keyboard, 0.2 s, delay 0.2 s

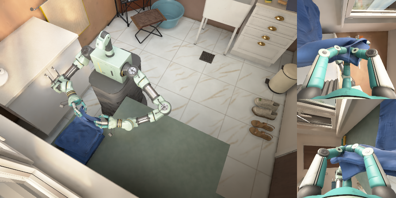R -444 1131 518, 52 19 -83, 19 92 33, 4, tips 0 -11 145, 10 1 143, -5 8 142. L -369 1206 503, -99 -15 3, 11 -86 -51, 5, tips 0 12 143, 9 -2 141, -9 -4 142. Base. Camera 2183, 0 87 49, 100 0 0

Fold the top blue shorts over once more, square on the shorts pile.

R> z18 L> d1 w3 z10 thumb 0 -2 0 index -1 1 -1 middle 1 1 -1
